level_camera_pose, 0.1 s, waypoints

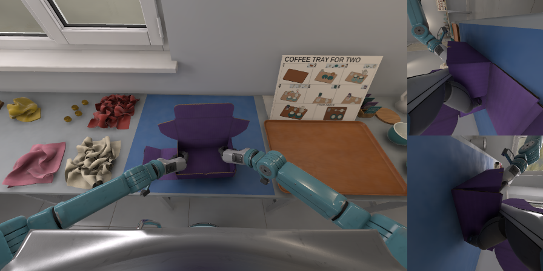R 111 621 339, 2 69 73, -100 3 -1, 9, tips 12 35 124, 21 61 124, 4 59 124. L -104 620 311, -3 64 77, -100 0 -4, 0, tips 13 -40 123, 21 -52 125, 2 -52 124. Base. Head 0 56. Camera 1427, 0 83 56, 100 0 0
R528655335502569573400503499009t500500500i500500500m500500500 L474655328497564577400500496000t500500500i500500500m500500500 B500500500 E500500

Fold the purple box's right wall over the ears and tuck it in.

R527658335505567574400506502000t504510497m500499499 L473658328497563577400500496000t507471486i498520489m503510495 E502499
